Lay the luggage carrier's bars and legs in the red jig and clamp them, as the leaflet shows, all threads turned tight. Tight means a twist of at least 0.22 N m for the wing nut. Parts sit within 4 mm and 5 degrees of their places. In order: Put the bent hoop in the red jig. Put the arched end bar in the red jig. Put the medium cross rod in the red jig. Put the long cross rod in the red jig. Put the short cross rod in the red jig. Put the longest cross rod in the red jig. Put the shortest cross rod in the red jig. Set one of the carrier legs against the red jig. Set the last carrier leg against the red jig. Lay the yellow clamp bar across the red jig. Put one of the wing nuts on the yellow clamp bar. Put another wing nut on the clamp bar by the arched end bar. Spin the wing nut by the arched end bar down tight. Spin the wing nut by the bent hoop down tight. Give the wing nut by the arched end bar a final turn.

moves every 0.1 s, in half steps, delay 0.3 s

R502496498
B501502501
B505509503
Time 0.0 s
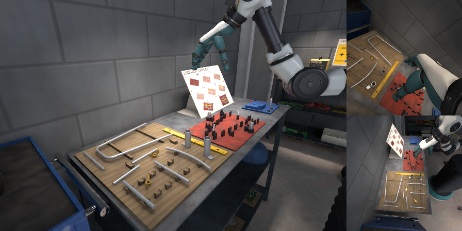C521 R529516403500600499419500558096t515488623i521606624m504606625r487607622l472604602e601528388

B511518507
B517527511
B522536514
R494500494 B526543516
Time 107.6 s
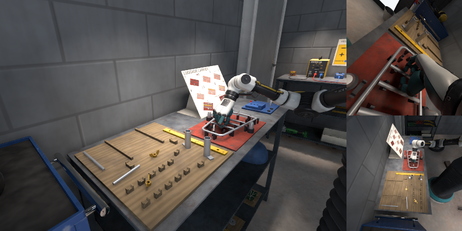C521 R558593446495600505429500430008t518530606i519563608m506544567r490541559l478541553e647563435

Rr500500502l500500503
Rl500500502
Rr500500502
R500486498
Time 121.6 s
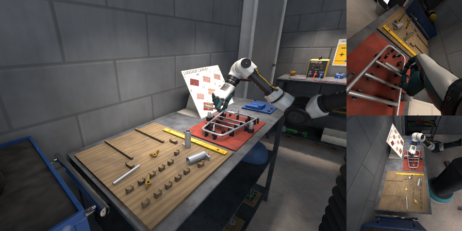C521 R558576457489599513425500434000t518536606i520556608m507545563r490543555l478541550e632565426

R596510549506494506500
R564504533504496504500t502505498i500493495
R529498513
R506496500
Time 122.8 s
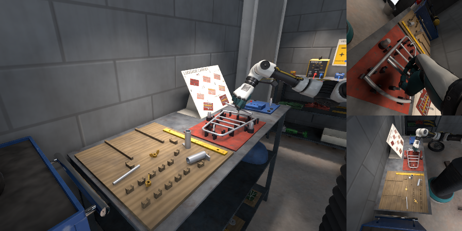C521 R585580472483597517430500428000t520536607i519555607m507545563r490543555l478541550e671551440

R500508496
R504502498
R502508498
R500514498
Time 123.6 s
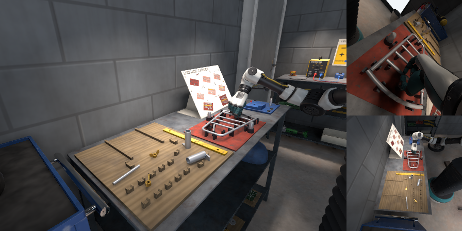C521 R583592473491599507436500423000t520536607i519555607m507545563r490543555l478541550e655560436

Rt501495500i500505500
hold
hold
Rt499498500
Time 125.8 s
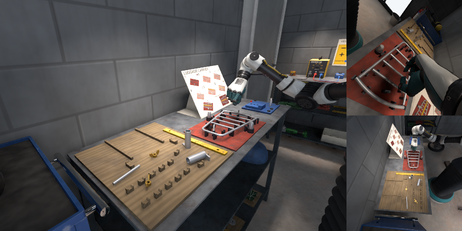C521 R577573470491599507439500421007t518531607i518563607m507543573r490540566l478539559e648553439

B504508576
R504494496 B504508578
B504507575
B503506570
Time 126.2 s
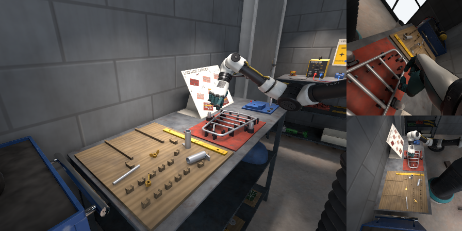C521 R549573453490599505454500411007t518531607i518563608m507543574r490540566l479539560e625553434

B503506560
B503505549
B502503536
B501502522
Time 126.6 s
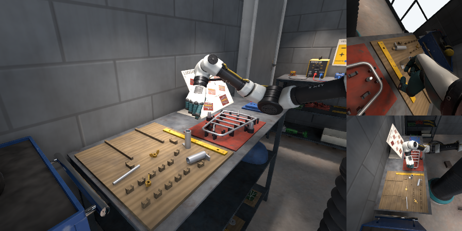C521 R520573425489599503474500403007t518531607i518563608m507543574r490540566l479539560e598553424

hold
hold
hold
hold
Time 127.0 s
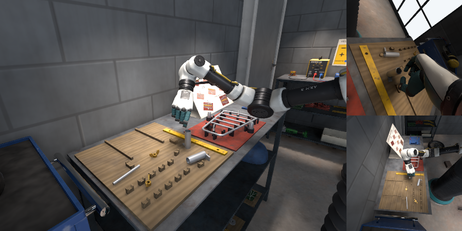C521 R508573409489599502485500401007t518531607i518563608m507543574r490540566l479539560e586553416

hold
R489496484500516500500t500499500i500501500
R477498471500532498500
R468498463498542498500
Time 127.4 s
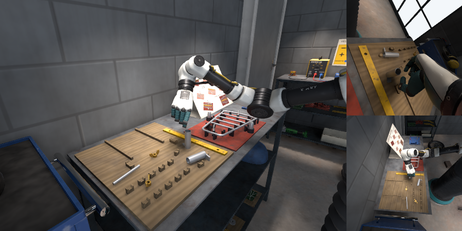C521 R508573409489599502485500401007t518531607i518563608m507543574r490540566l479539560e585553416

R468498463498542498500
R468498463498542500500
R468498463500542500500
R468498463500544500500
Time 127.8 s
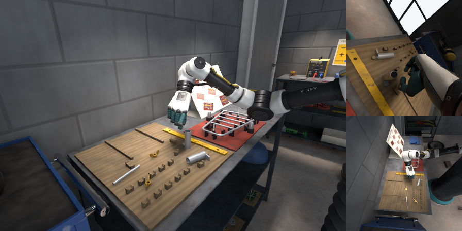C521 R504573405490600503469500405008t518530606i518564608m507543574r490540566l479539560e585556414

R468498463498542498500
R468500463498542498500
R468500465498542500500
R468500465500542500500
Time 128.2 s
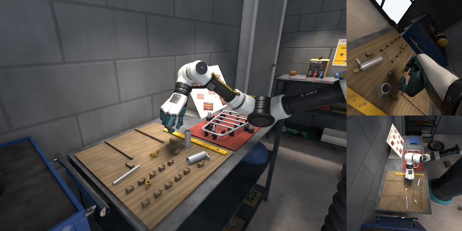C521 R497573398492600505443500418008t518530606i518564608m507543574r490540566l479539560e583560409

R468500463500542500500
R466502464500544500500
R468504463500542500500
R468506465498542500500
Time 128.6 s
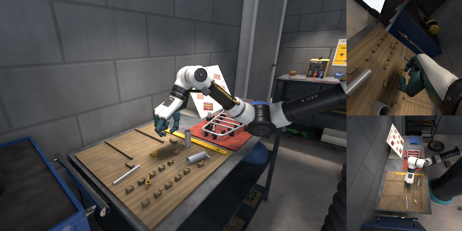C521 R492574393495600505424499435008t518530606i518564608m507543574r490540566l479539560e579566400

R468506463498542500500
R468508465498542500500
R468508463500542500500
R468510465500542500500
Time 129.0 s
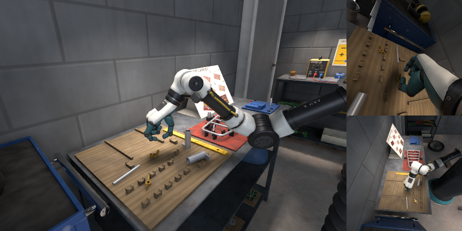C521 R484575385497600505407499462008t518530606i518564608m507543574r490540566l479539560e573570386

R468512463498542500500
R468512465498542500500
R468514465498542500500
R470512465500542500500
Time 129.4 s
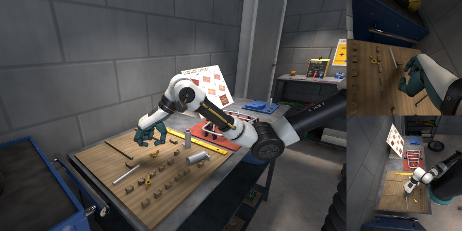C521 R478578378499600504400499490008t518530606i518564608m507543574r490540566l479539560e569571372

R468514463500544502500
R468512463500542502500
R468514465498542500500
R470512467498542500500
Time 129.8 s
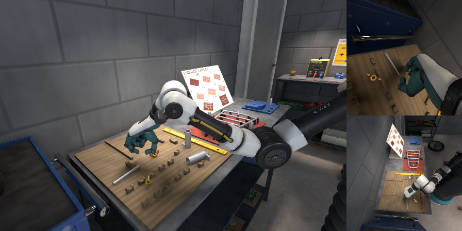C521 R472581373500600502401500516008t518530606i518564608m507543574r490540566l479539560e565569359

R473512469498540502500
R483506477500526502500
hold
R500496498
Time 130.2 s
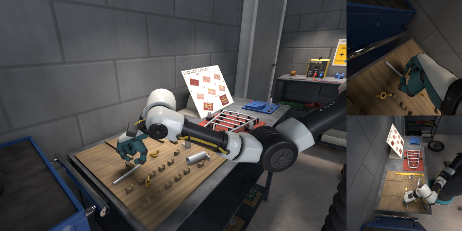C521 R464584365501600501412500547008t518530606i518564608m507543574r490540566l479539560e561563350

hold
hold
hold
hold
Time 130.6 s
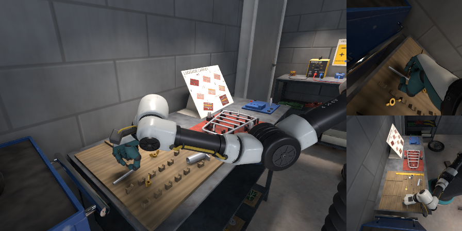C521 R462586362500600500417500556008t518530606i518564608m507543574r490540566l479539560e560559346

hold
R496512510500504500500
R491528520498506500500
R491542520498506500500
R497542512
R502536502
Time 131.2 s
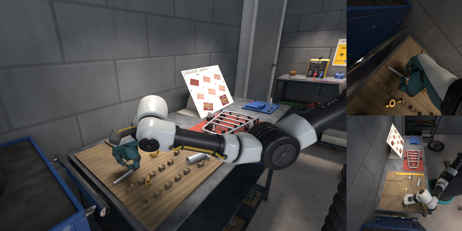C521 R461587364500600500418500558008t518530606i518564608m507543574r490540566l479539560e559559347

R504526498
R502512498
hold
hold
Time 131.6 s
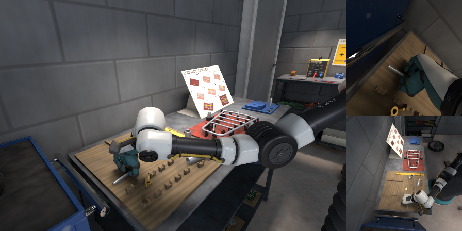C521 R460596366500600499419500559008t518530606i518564608m507543574r490540566l479539560e559559348

R504500498
Rt499505500i500495500
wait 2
Rt500502500i500496501
Ri500496501
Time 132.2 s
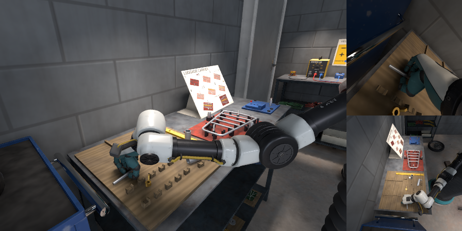C521 R460597366500600500419500559008t518530606i518563608m507543574r490540566l479539560e560559348

Rt500498500i500496500
R504500498i500499499
Rt501502498i501498498m500500499r500500498l500500499
Rt501505497i501496497m500500497r500500497l500500497
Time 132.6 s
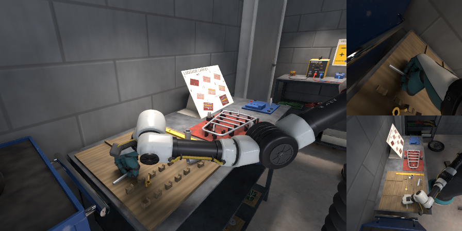C521 R460596366499600500419500559000t517535607i518558608m507543574r490540566l479539560e560559348

Rt501506497
Ri501495498m500500497r500500497l501500497
Rm500500497r500500497l501501497
Rm500500497
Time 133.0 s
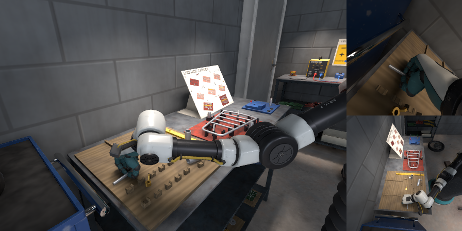C521 R460597366500600499419500559000t518535606i519556606m507543573r490540565l479539559e560560349

Rm500500497r500500497l500500498
Ri500495498m500500497r500500497l500500498
hold
R502492498t500505498m500500497r500501497l500501498
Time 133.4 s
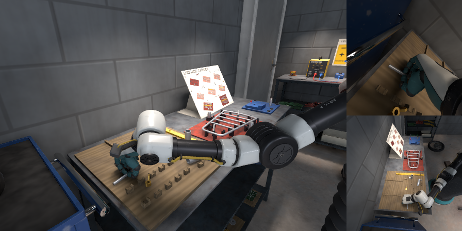C521 R460597366500600499419500559000t518536605i519556606m507543570r490540562l479540555e560560349

R502484498
R502472500
R502456500i501494497m500501498r500501499l500501499
R504436500
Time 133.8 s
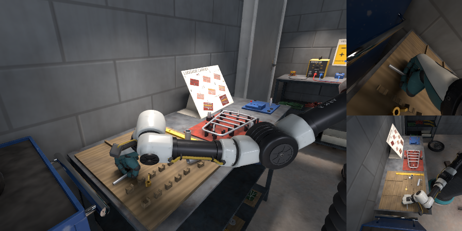C521 R460597366500600499419500559000t518535605i519555607m507543567r490540559l479540553e560559348

R504426498
R502444498m500501499r499501499
hold
hold
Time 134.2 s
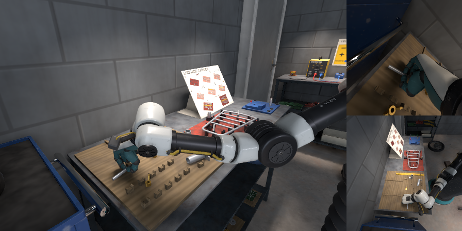C521 R460590366500600499419500559000t517536605i519555607m507544564r490542557l478541551e559558348

hold
hold
B498498500
B491493499
